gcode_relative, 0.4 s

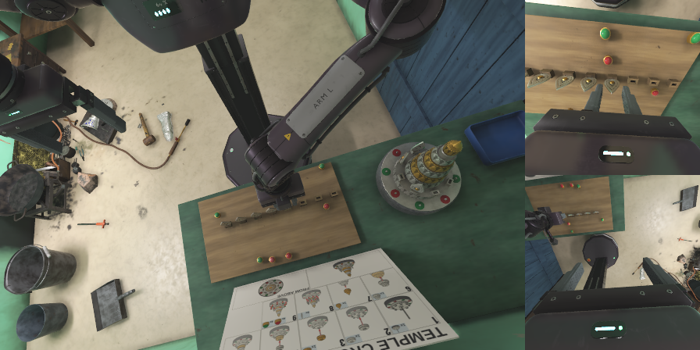R 363 -201 456, 0 0 -100, 0 -100 0, 110. L 475 69 69, 14 1 -99, -1 100 1, 35. Base. Camera 640 101 778, -35 -10 -93, 23 95 -19

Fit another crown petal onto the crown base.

T2 G91 G1 X0.1 Y-0.2 Z-3.8
